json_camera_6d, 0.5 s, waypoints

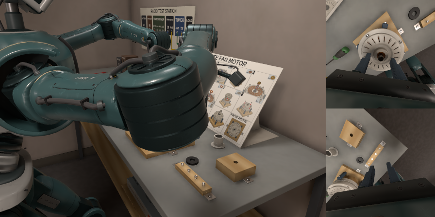R 79 50 590, 1 93 36, -21 35 -91, 34. L -16 -18 854, -1 92 38, -37 35 -86, 55. Base. Camera 436, 0 -93 -36
{"right": {"position": [0.079, 0.050, 0.590], "rotation": [0.978, 0.065, -0.196, -0.206, 0.350, -0.914], "gripper": 0.034}, "left": {"position": [-0.016, -0.018, 0.854], "rotation": [0.929, 0.150, -0.337, -0.369, 0.350, -0.861], "gripper": 0.055}, "base": [0.000, 0.000, 0.000]}

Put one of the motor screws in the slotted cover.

{"right": {"position": [0.065, 0.105, 0.683], "rotation": [0.997, -0.036, 0.072, 0.081, 0.370, -0.926], "gripper": 0.028}, "left": {"position": [-0.025, -0.058, 0.920], "rotation": [0.842, 0.216, -0.494, -0.539, 0.315, -0.781], "gripper": 0.048}, "base": [0.000, 0.000, 0.000]}
